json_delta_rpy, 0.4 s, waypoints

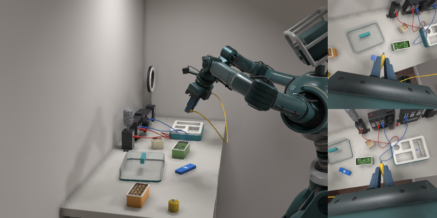R 527 -36 267, 46 15 -88, 28 -96 -1, 10. L 475 292 263, 45 -11 -89, -23 -97 0, 11. Base. Camera -105 1788 666, 41 -88 -25, -90 -42 2

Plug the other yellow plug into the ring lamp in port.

{"right": {"position": {"x": 1.3, "y": -3.6, "z": 7.3}, "rotation": {"roll": -0.4, "pitch": 0.3, "yaw": -2.0}, "grip": 0.00}, "left": {"position": {"x": 0.8, "y": 2.2, "z": 3.8}, "rotation": {"roll": -0.1, "pitch": -0.2, "yaw": -1.6}, "grip": 0.00}, "base": {"forward": 0.1, "left": 0.0, "turn_left": 0.0}}
